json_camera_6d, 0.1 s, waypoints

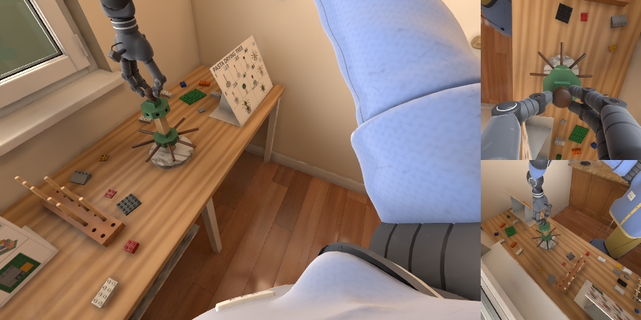R -299 -232 695, 0 63 77, -92 -30 25, 26, tips 0 -25 176, 15 23 177, -15 23 177. Base. Camera 689, 0 -65 -76
{"arm": {"position": [-0.299, -0.232, 0.695], "rotation": [-0.389, 0.713, -0.583, -0.921, -0.299, 0.249], "gripper": 0.026, "thumb": [0.000, -0.025, 0.176], "index": [0.015, 0.023, 0.177], "middle": [-0.015, 0.023, 0.177]}, "base": [0.000, 0.000, 0.000]}

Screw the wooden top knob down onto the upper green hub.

{"arm": {"position": [-0.300, -0.230, 0.695], "rotation": [-0.843, 0.423, -0.333, -0.538, -0.647, 0.541], "gripper": 0.011, "thumb": [0.000, -0.015, 0.173], "index": [0.015, 0.015, 0.175], "middle": [-0.015, 0.015, 0.175]}, "base": [0.001, -0.001, 0.000]}
